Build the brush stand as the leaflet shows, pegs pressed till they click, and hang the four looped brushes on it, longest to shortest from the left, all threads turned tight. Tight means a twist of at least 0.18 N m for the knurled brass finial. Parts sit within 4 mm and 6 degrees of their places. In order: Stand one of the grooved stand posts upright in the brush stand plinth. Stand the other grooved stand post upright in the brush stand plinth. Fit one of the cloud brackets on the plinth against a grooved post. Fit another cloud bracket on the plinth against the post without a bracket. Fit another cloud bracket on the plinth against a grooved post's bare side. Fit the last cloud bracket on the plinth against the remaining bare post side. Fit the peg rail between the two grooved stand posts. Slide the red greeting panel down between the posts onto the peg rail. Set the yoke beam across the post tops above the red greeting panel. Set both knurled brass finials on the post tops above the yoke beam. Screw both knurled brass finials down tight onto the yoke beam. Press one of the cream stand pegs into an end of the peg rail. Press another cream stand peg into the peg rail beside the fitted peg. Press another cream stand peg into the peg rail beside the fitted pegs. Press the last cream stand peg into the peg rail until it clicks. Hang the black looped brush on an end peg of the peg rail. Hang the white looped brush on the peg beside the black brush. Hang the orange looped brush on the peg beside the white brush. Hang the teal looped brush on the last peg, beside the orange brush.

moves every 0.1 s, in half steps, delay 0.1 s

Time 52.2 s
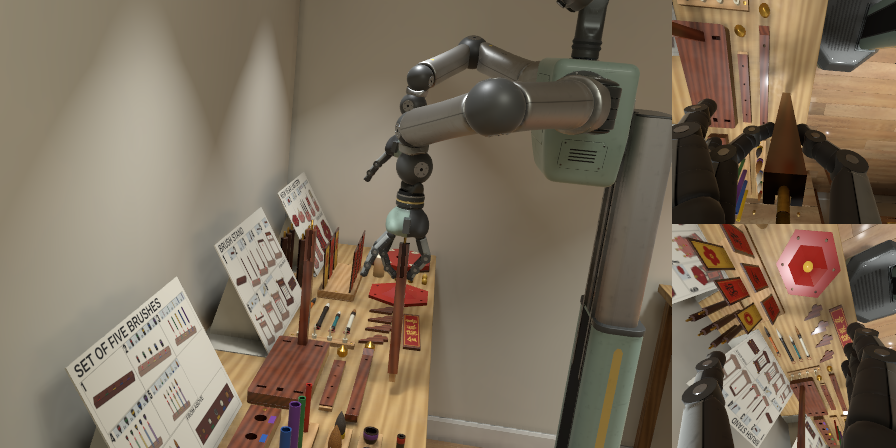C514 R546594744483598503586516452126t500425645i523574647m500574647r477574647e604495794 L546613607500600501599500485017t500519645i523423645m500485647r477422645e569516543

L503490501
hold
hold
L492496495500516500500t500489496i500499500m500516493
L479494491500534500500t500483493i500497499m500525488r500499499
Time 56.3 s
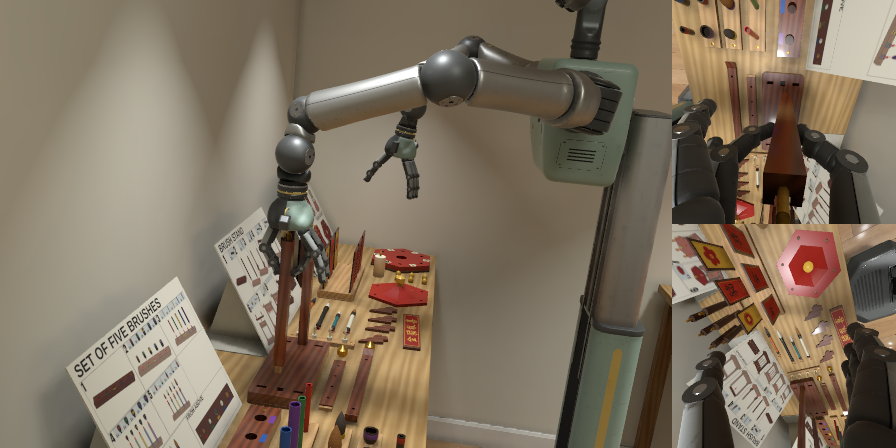C514 R546594744483598503586516452126t500425645i523574647m500574647r477574647e604495794 L485609583500600500401500515016t500519645i523423645m500485646r477423645e552508567

hold
L503500501496500500500
L504502500491500499500
L507506502489500500500
L508508503487500499500
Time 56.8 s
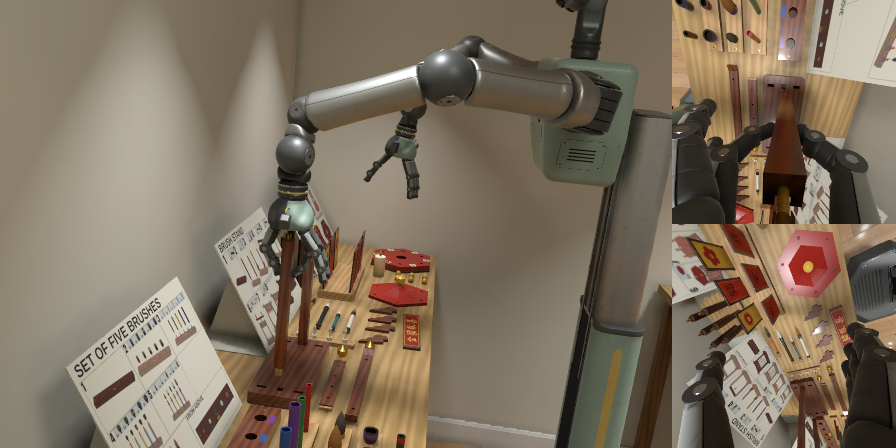C514 R546594744483598503586516452126t500425645i523574647m500574647r477574647e604495794 L485610583501600496401501515016t500519645i523423645m500485646r477423645e552508569

L507510502487500499500
L506510500489500500500
L504510500
L504508500498500501500
hold
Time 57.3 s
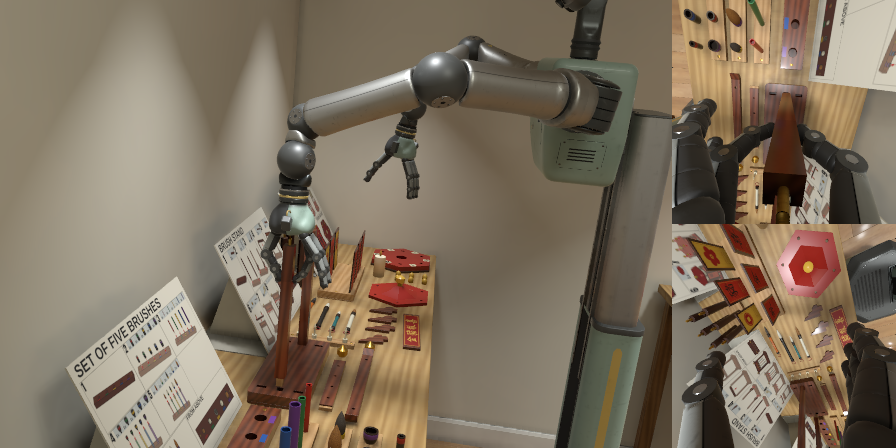C514 R546594744483598503586516452126t500425645i523574647m500574647r477574647e604495794 L486613583501599487401503515016t500519645i523423645m500485646r477423645e550509573

hold
hold
L503498501
L504504500
L504508500
L504508499
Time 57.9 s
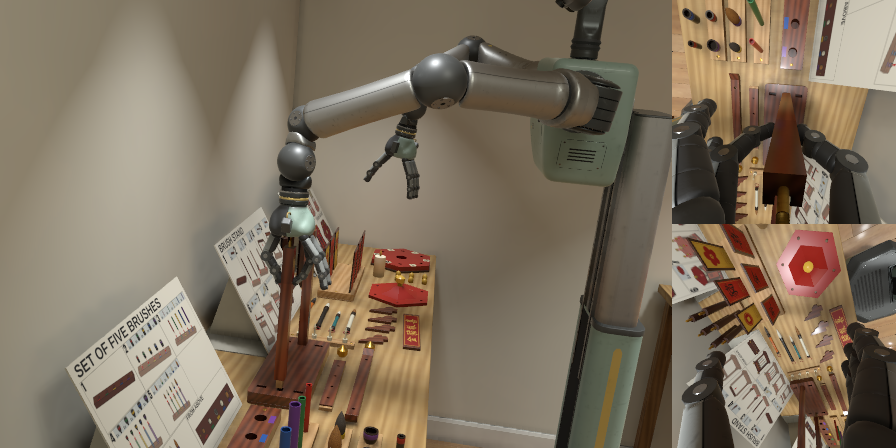C514 R546594744483598503586516452126t500425645i523574647m500574647r477574647e604495794 L486614583501599487401503515016t500519645i523423645m500485646r477423645e549510573

L502506499
L504508500
L504508500
L504508500
L503506501
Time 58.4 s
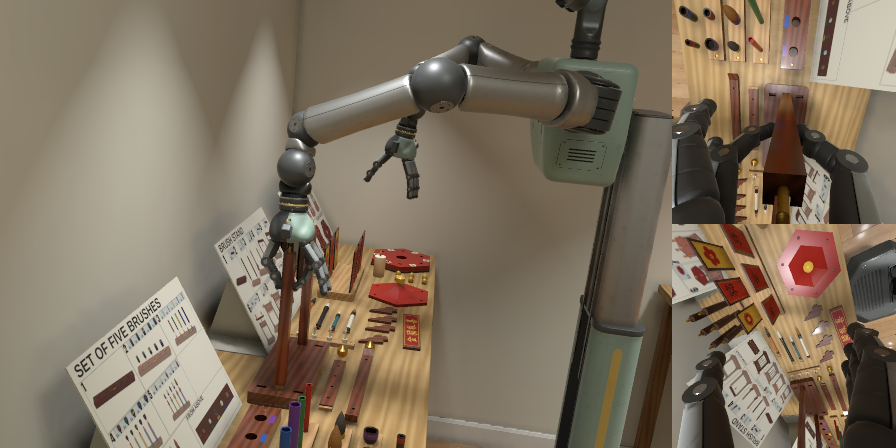C514 R546594744483598503586516452126t500425645i523574647m500574647r477574647e604495794 L486617583501599487401503515016t500519645i523423645m500485646r477423645e549512573

L502506499
L502508499
L504508499
L504508500e498522505
L504508500e498522505
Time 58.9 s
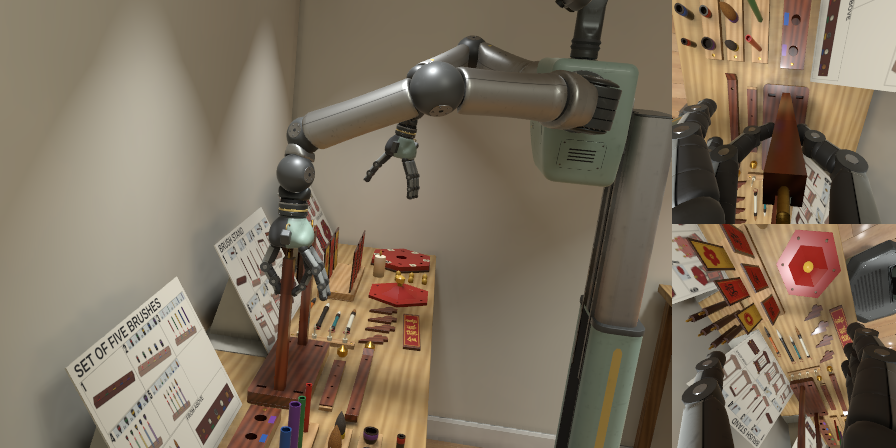C514 R546594744483598503586516452126t500425645i523574647m500574647r477574647e604495794 L486620583501599487401503515016t500519645i523423645m500485646r477423645e549514574

L504498500e497502510
Le495500508
hold
hold
hold
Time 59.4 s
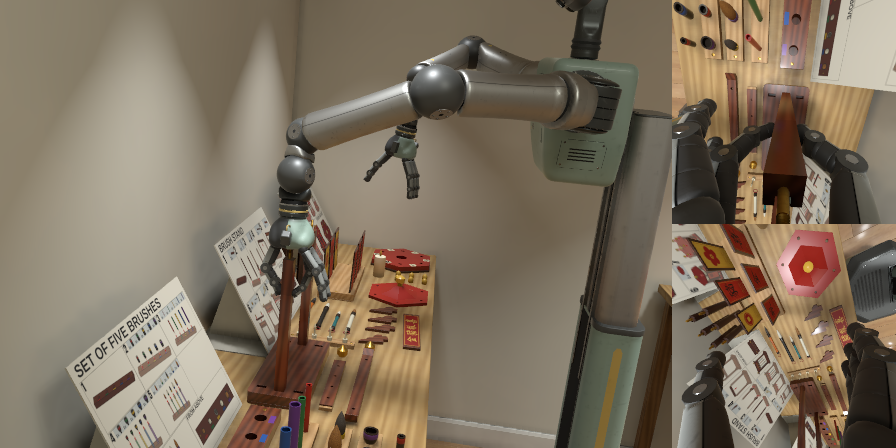C514 R546594744483598502586516452126t500425645i523574647m500574647r477574647e604495794 L486620583501599487401503515016t500519644i523423645m500485646r477423645e549515574

hold
Lm500526488
Lt500491497m500513495
Lt500501500m500501500
Lm500499500
Lt500501500
hold
Lt500501500i500498499m500499500r500498499
Lt500505500i500495498m500494500r500495498
Lt500511500i500487493m500488499r500487493
Lt500510500i500486492m500490500r500486492
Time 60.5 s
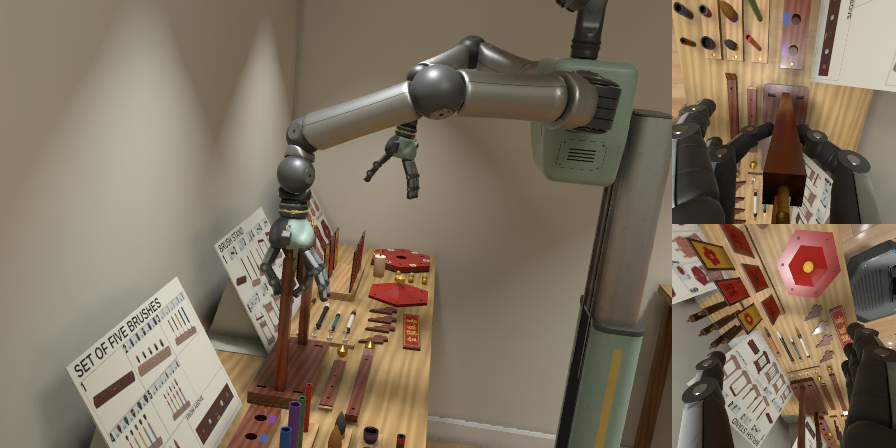C514 R546594744483598503586516452126t500425645i523574647m500574647r477574647e604495794 L486620583501599487401503515022t500522645i523421644m500482647r477421645e549515574

Lt500505500i500486492m500494500r500486492
Lt500501500i500489492r500488491
Lt500499500i500490493r500490492
L503486501r500493494
L503466501i500493494r500495496
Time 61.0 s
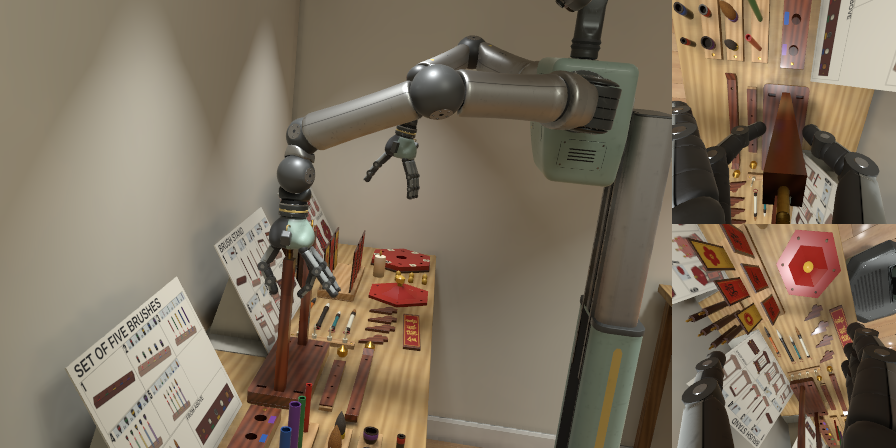C514 R546594744483598503586516452126t500425645i523574647m500574647r477574647e604495794 L486620583501599487401503515039t500530645i523403634m500473647r477403633e549515574

L502442499i500496496
L504424499i500497497
L506414500
L504410500
L508414503500496500500t500504500m500496500
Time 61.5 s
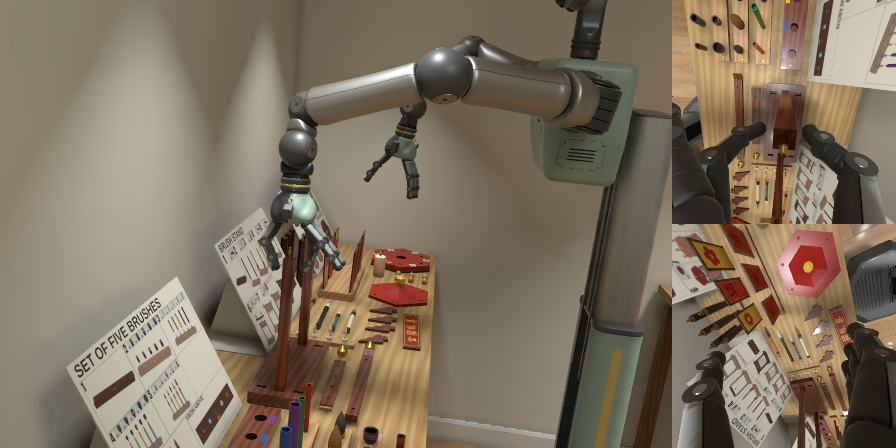C514 R546594744483598503586516452126t500425645i523574647m500574647r477574647e604495794 L486605583501599487401503515039t500529645i523398629m500473647r477398629e551506571

L514422510500490500500t500506500m500494500e508456503
L534462528501472502500e509466496
L558514553502448506500e509496484
L572548565503436507500e505524479
L576556570504432509500e501522487
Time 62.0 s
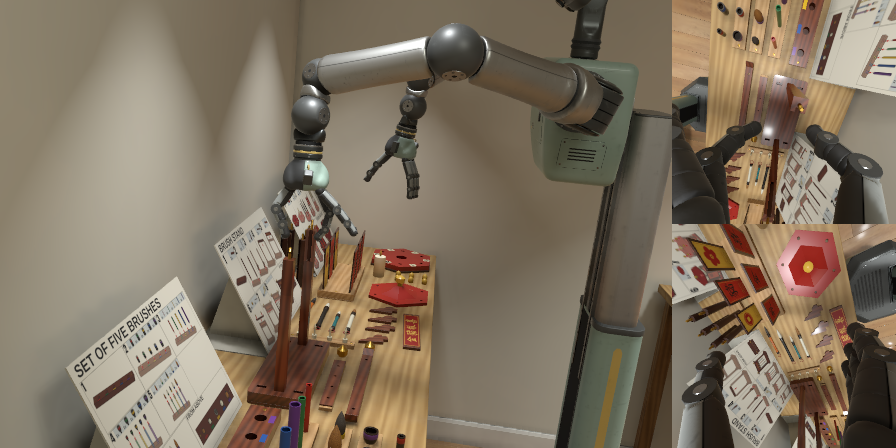C514 R546594744483598502586516452126t500425645i523574647m500574647r477574647e604495794 L493592589501599488400500494049t500534645i523397629m500467647r477398629e554497567

L576556570504430509500e498522494
L577554569505430507500e494532500
L577554569505432507500e491536505
L576556572505430507500
L576556572505430507500
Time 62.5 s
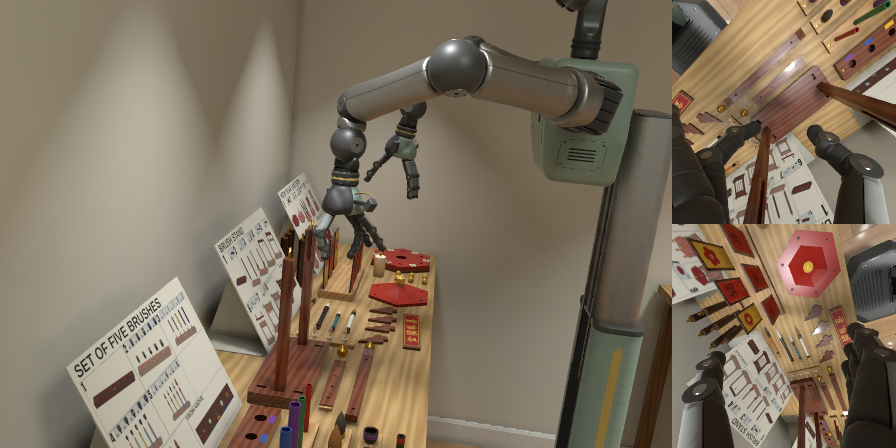C514 R546594744483598503586516452126t500425645i523574647m500574647r477574647e604495794 L512608608500600491424494435050t500535645i523397629m500467647r477398629e554504564

L576556570505430507500
L568548560504438505500
L557540549504450505500
L533522530503470503500
L515508511503488501500
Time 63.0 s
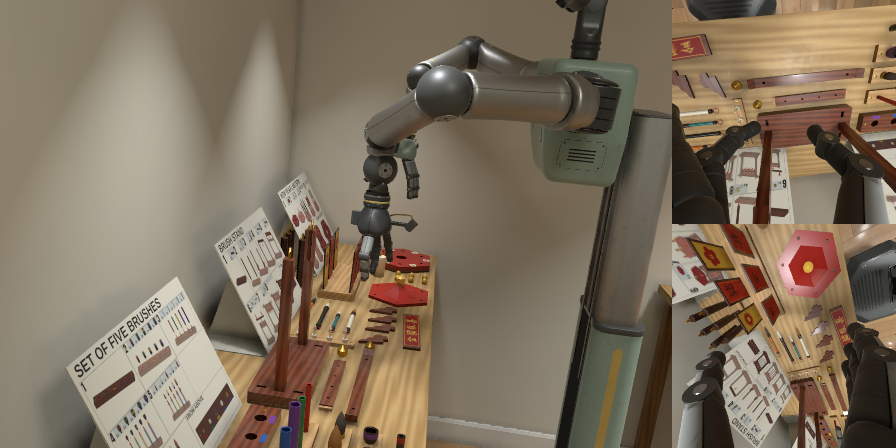C514 R546594744483598502586516452126t500425645i523574647m500574647r477574647e604495794 L530621626499600493473493404050t500535645i523397629m500467647r477398629e551516569

L504500500
hold
hold
hold
hold
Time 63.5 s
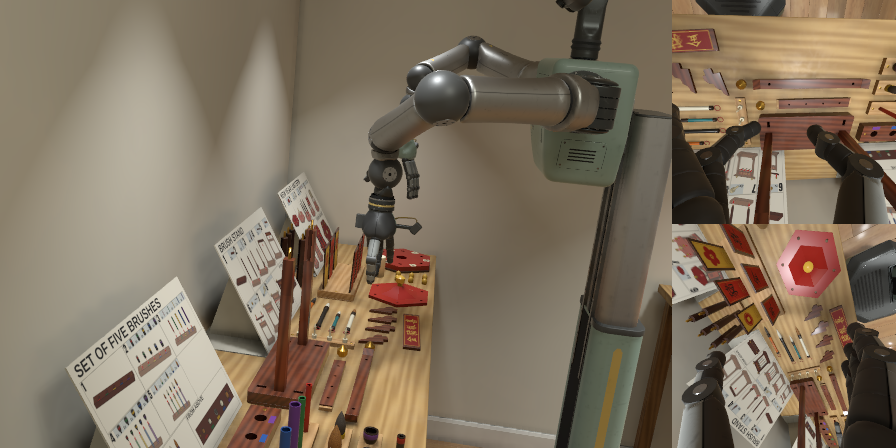C514 R546594744483598502586516452126t500425645i523574647m500574647r477574647e604495794 L532623627499600494478494403050t500535645i523397629m500467647r477398629e551517570

L502498495
hold
hold
L502500499
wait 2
L502498499t500507503m500493502
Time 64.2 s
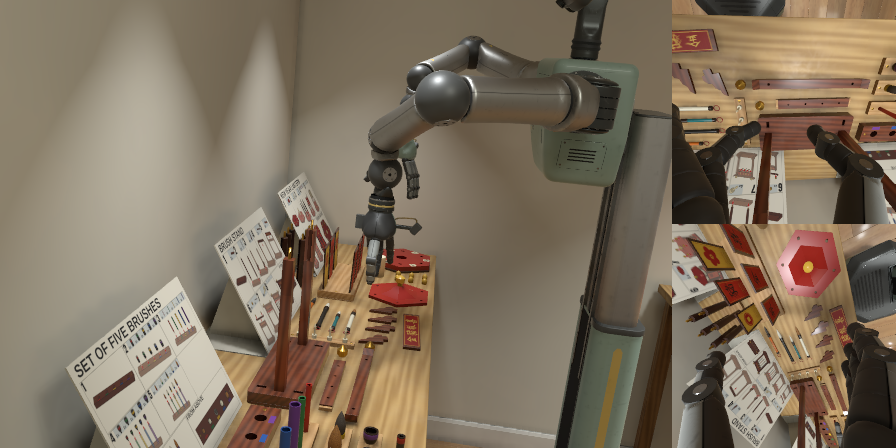C514 R546594744483598502586516452126t500425645i523574647m500574647r477574647e604495794 L532623627499600494478494403050t500535645i523397629m500467647r477398629e551517569

Lt500521504m500479503
Lt500531502m500469501
Lt500534498m500467498
Lt500524497m500476497
hold
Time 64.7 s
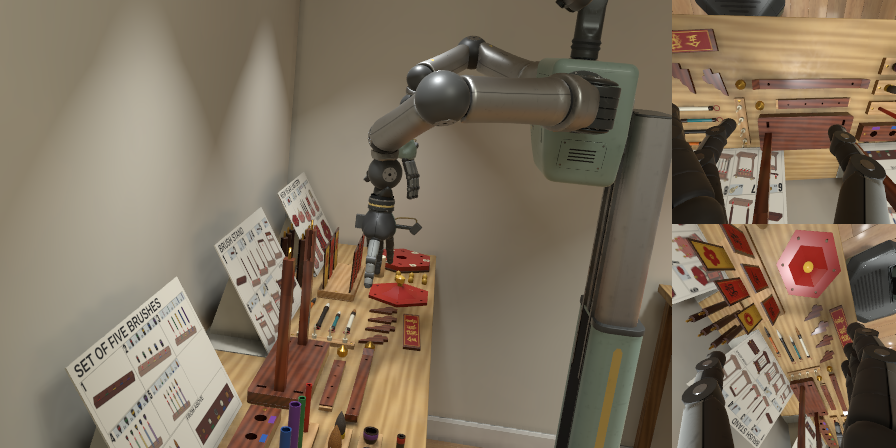C514 R546594744483598502586516452126t500425645i523574647m500574647r477574647e604495794 L532623627499600494478494403113t500565648i523397629m500434649r477398629e551517569

Lt500509498
Lt500505498
Lt500502499 B500499500
B500492500
B500479500
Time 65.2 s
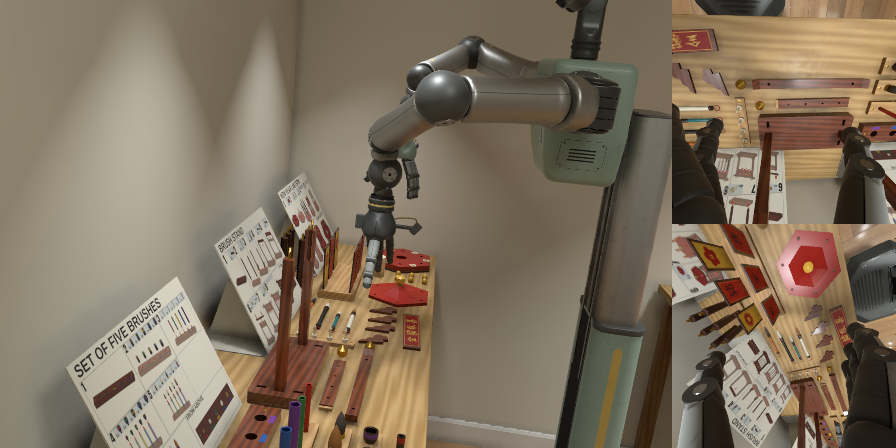C514 R546594744483598503586516452126t500425645i523574647m500574647r477574647e604495794 L532623627499600494478494403126t500575645i523397629m500426647r477398629e551517569

B500466500
B500455500
B500446499
B500441499
B500442499
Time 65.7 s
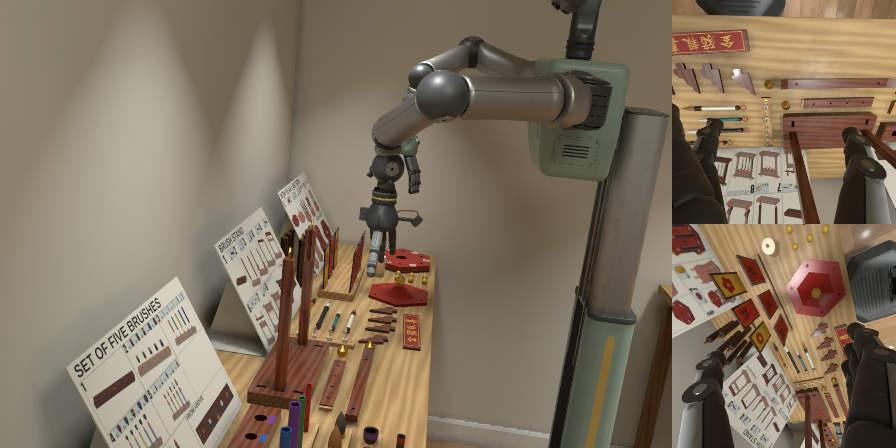C514 R549594767483598503586516452126t500425645i523574647m500574647r477574647e607495813 L535623650499600494478494403126t500575645i523397629m500426647r477398629e554517589

B500447500
B500453500
B500462500
B499475499
B499488499
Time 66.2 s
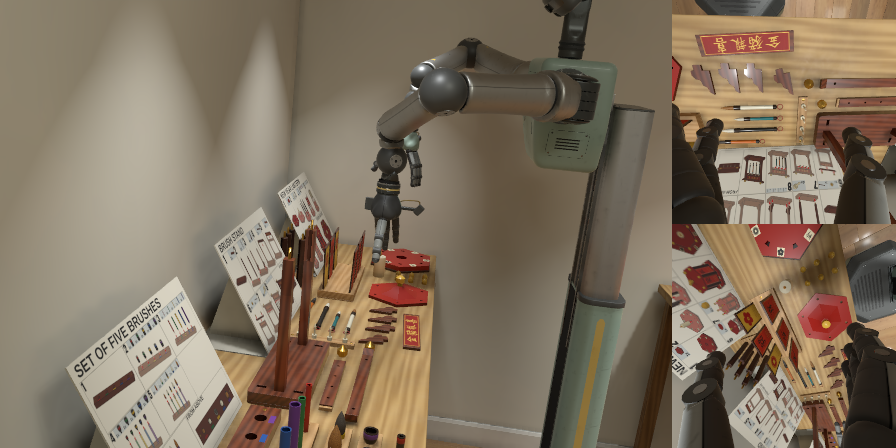C514 R553594792483598502586516452126t500425645i523574647m500574647r477574647e611495840 L539623675499600494478494403126t500575645i523397629m500426647r477398629e558517615

hold
hold
hold
hold
hold
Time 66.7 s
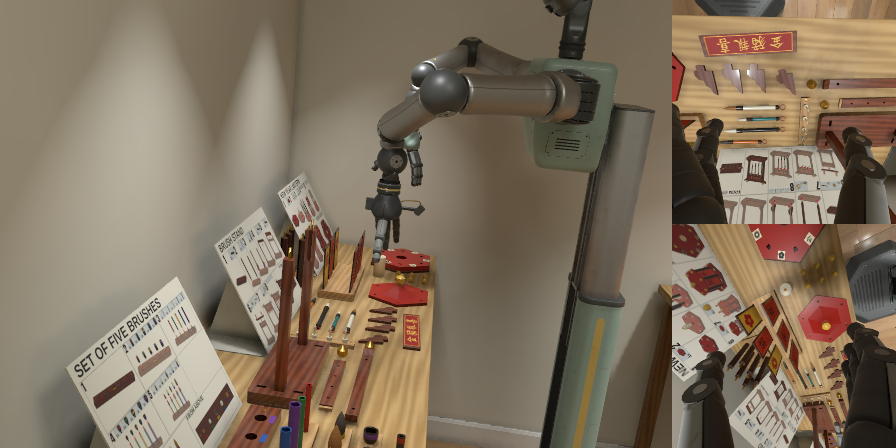C514 R554593792483598503586516452126t500425645i523574647m500574647r477574647e612495843 L539623675499600494478494403126t500575645i523397629m500426647r477398629e558517618

hold
hold
hold
hold
L504506505500492500500t500499500m500502500
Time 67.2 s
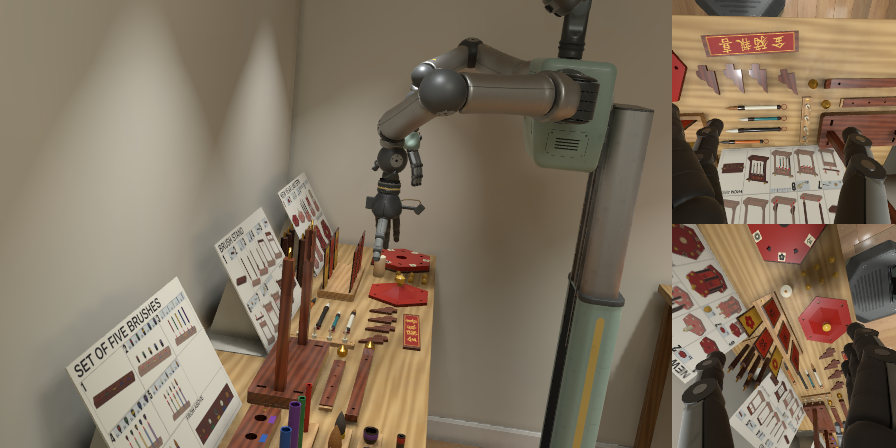C514 R554594794483598502586516452126t500425645i523574647m500574647r477574647e612495843 L540623677499600494477494403126t500575645i523397629m500426647r477398629e558517618

L508512516501484502500t500496500m500505500
L512518527503478501500t500492500m500508500
L513520534503472501500t500490500m500510500
L513524536503468501500t500490499m500510499
L513524536503468503500t500491499m500510499
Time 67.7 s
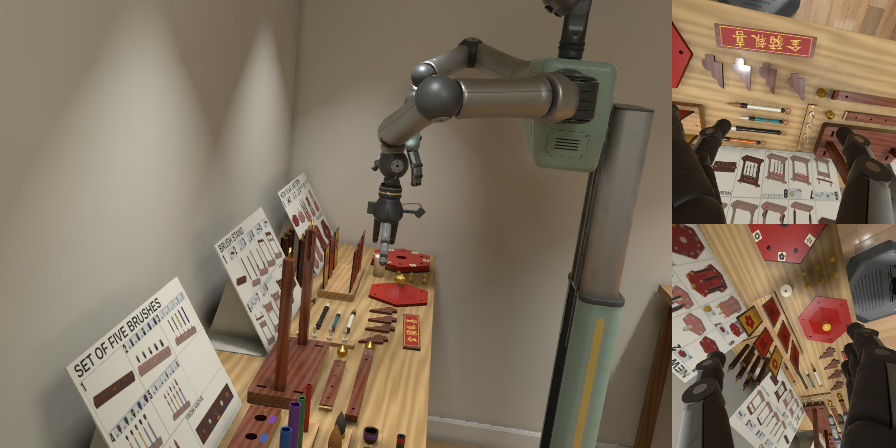C514 R554594794483598503586516452126t500425645i523574647m500574647r477574647e612495843 L542627683499600495497495400113t500567646i523397629m500436647r477398629e557521622

L515524533503470503500t500493499m500510499
L515524533503468503500t500494500m500511500
L515524535503468501500t500494500m500511500
L513524536503470501500t500493500m500512498
L513524536503470501500t500492500m500512493
